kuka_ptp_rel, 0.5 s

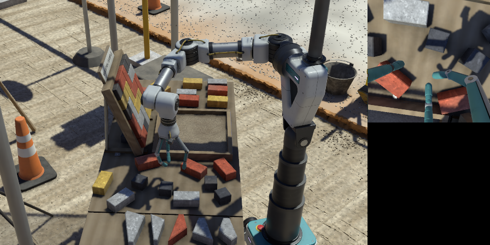R joints 86 26 -92 82 -94 85 -85, 552 -27 937, 0 0 -100, 78 -62 0, 51, tips 0 -65 199, 13 8 199, -14 8 200. Torso joints 407. Base. Camera 931 1557 2288, -22 -79 -58, -96 27 0

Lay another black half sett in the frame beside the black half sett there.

PTP_REL {A1 -0.12, A2 -8.99, A3 1.12, A4 -25.74, A5 1.26, A6 0.09, A7 -16.85}
GRIP(50.8)
